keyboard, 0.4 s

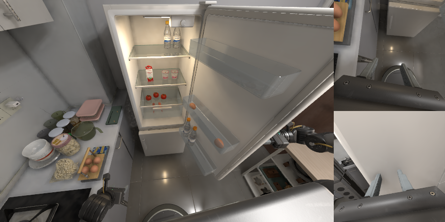R 457 513 325, -96 25 8, 9 0 100, 44. L -254 714 143, 1 87 49, 100 2 -6, 63. Base. Camera 975, 0 70 72, 100 0 0

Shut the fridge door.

R> a47 f1 s21 e3
